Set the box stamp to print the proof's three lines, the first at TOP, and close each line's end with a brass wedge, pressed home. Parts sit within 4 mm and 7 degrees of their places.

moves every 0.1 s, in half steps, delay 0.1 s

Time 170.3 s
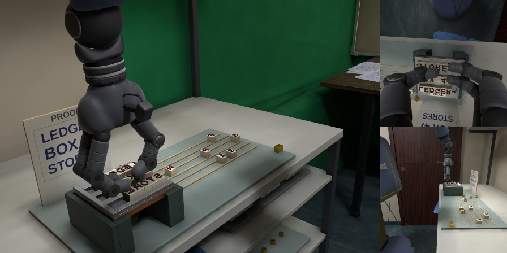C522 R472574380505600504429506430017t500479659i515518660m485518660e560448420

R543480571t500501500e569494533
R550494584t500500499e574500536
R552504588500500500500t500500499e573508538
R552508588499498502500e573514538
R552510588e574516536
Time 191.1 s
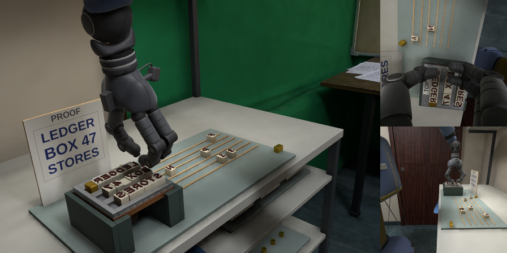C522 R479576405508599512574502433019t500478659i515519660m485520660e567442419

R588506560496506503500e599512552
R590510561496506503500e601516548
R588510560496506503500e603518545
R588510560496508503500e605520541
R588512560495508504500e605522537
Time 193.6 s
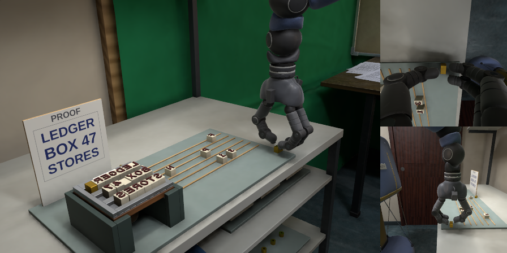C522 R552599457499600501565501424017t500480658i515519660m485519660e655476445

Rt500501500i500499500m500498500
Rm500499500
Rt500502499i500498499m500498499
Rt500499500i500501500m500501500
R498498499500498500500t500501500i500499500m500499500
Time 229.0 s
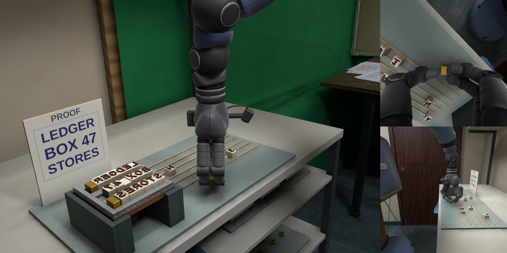C522 R508599420499600500487500401014t500481659i515517660m485517660e604467445

hold
Rt500504499i500496500m500496500
R499498497t500505499i500495500
Rt500505500m500496500
Rt500504500i500495500m500495500
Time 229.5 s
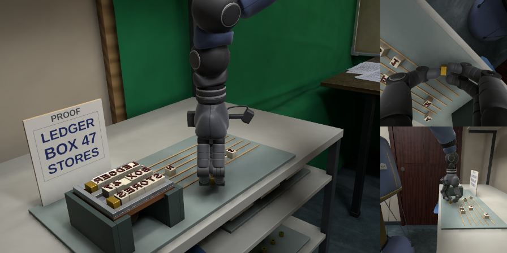C522 R508599420499600500487500401007t500485658i515514660m485514660e604467445

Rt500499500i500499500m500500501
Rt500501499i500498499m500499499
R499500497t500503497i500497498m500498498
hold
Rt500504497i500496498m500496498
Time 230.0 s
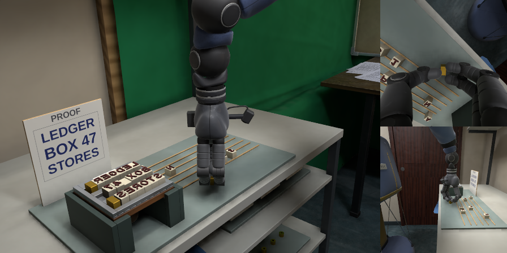C522 R508599420499600500487500401006t500484658i515513660m485513660e604467445

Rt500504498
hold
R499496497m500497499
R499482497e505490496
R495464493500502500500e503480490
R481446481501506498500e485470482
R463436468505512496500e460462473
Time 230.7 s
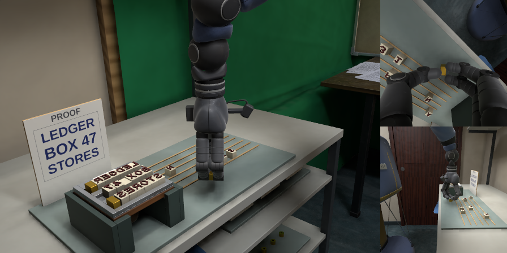C522 R506593419499600500485500401002t500487657i515511659m485511659e603462443

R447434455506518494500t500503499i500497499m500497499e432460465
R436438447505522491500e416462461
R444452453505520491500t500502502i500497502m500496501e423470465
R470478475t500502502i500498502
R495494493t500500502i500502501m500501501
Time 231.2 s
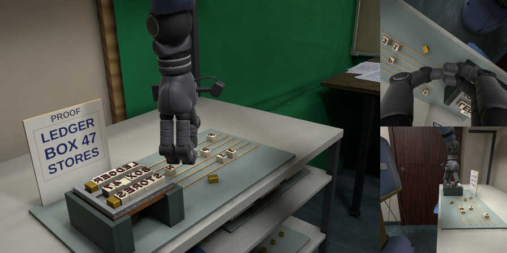C522 R493580408506600504471506405000t500490658i515507660m485507660e586453434

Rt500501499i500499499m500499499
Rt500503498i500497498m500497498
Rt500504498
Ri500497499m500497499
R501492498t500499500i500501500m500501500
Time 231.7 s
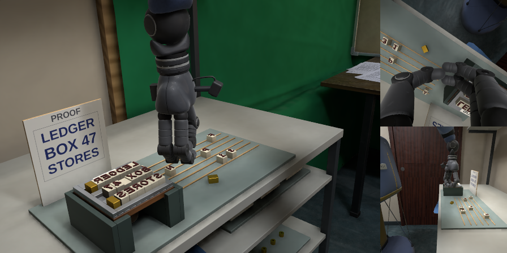C522 R494580408505600504471505404000t500492657i515506659m485506659e586453434

R504482500500502500500t500492501i500508501m500508501
R512488507500510500500t500486502i500514501m500514501
R522504514499522502500t500486501i500514501m500514501
R524516518499530502500
R524516515499534502500t500496500
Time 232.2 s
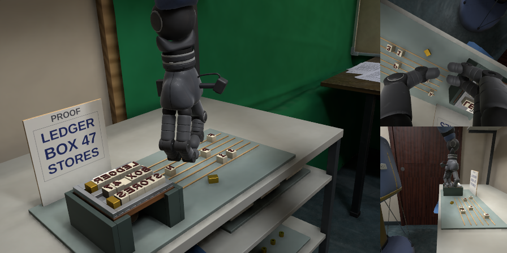C522 R497580411505600503461504408017t500479659i515519660m485519660e590454436

R519516511501536503500i500502500m500502500e526522519
R518516510501536503500e525520516
R516514509501534503500
R515516510499534502500
R515516510499534502500
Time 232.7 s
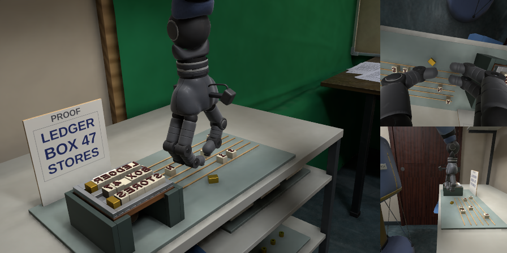C522 R502585415503600500431502428023t500476659i515522660m485522660e598460441

R516516509501534503500
R514516508501534503500
R514518508501534503500e522522514
R512520507501534503500e520520513
R513524505501534503500
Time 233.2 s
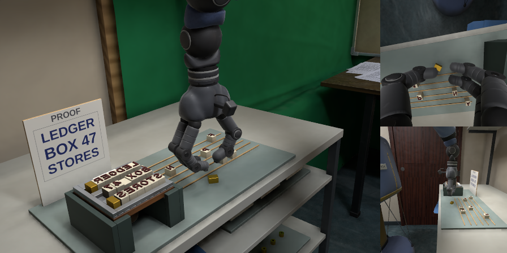C522 R506590418501600500413501451023t500476659i515522660m485522660e603465444

R512530507501534503500
R509534505501532503500
R506534501502522501500
R504528497502510501500
R499516497
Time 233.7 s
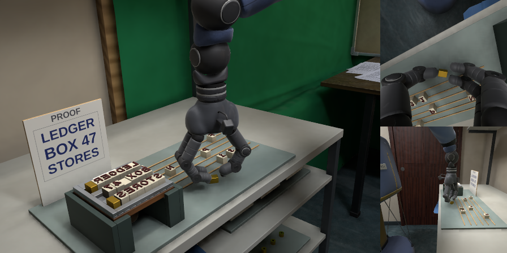C522 R508599419499600500403499475023t500476659i515522660m485522660e605472448

hold
hold
hold
R501498498t500506500i500495500m500495500
hold
Ri500495500m500495500
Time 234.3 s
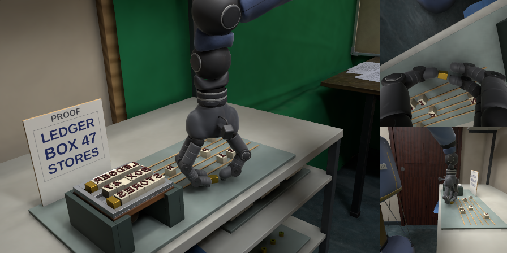C522 R508600420499600500403499475018t500479659i515520660m485520660e605474449

R501496498t500504500i500496500m500496500
Rt500500499i500500499m500499499
Rt500501498i500499499m500497498
hold
Rt500503498i500498499m500496498
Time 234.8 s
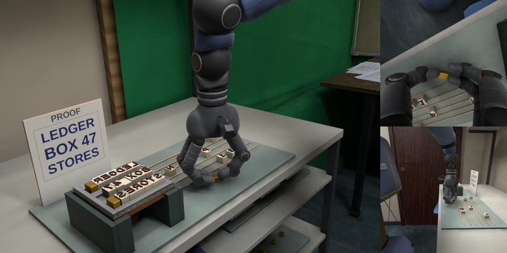C522 R508600420499600500403499475014t500481659i515516659m485518660e606474449

Ri500498500m500496499
hold
R500494496
R503480495e507488495
R509464491e514480492
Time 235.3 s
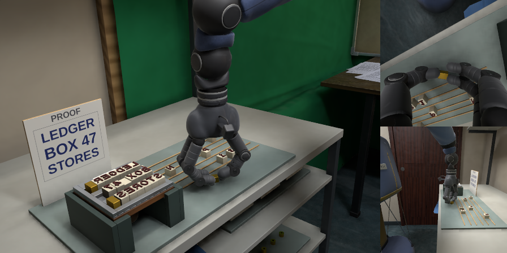C522 R508600420499600500403499475013t500481658i515514659m485518661e606474449

R522456485e529478493
R532462479
R527482483
R515502490
hold
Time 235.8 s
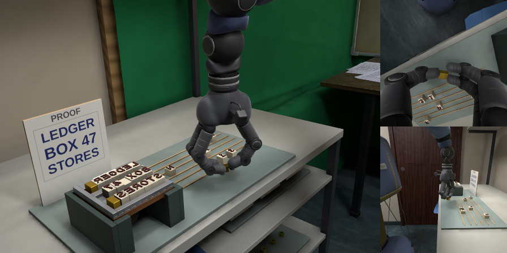C522 R514592416498600501403499475013t500481658i515514659m485518661e612469447

hold
hold
hold
R499514497
R499530497
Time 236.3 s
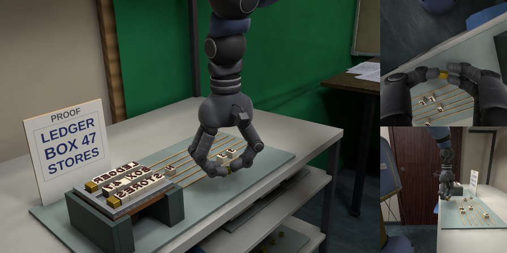C522 R515594416499600500403499475013t500481658i515514659m485518661e612470448

R499530497
R499518497498500499500
R500504500486500497500
R499494502472500496500e528524511
R499492506465500497500
